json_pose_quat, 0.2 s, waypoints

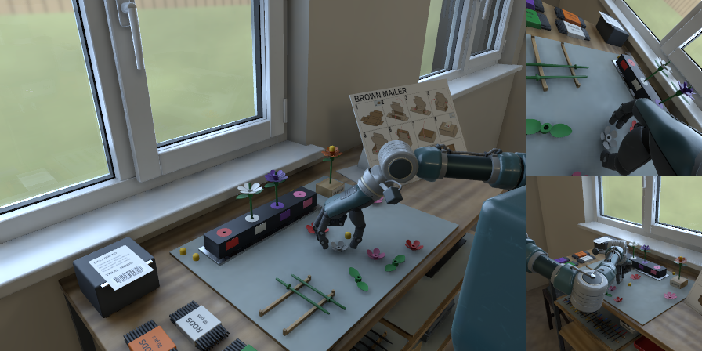R 517 -82 830, 0 0 -100, 59 80 0, 46, tips 15 16 124, 24 77 126, 6 77 125, -10 40 66, -21 39 59. Base. Camera -43 375 1329, 82 -40 -42, -45 -89 -3
{"arm": {"position": [0.517, -0.082, 0.830], "rotation": [0.000, -0.312, -0.950, 0.002], "gripper": 0.046, "thumb": [0.015, 0.016, 0.124], "index": [0.024, 0.077, 0.126], "middle": [0.006, 0.077, 0.125], "ring": [-0.010, 0.040, 0.066], "little": [-0.021, 0.039, 0.059]}, "base": [0.000, 0.000, 0.000]}

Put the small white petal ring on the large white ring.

{"arm": {"position": [0.517, -0.082, 0.827], "index": [0.024, 0.078, 0.126]}}
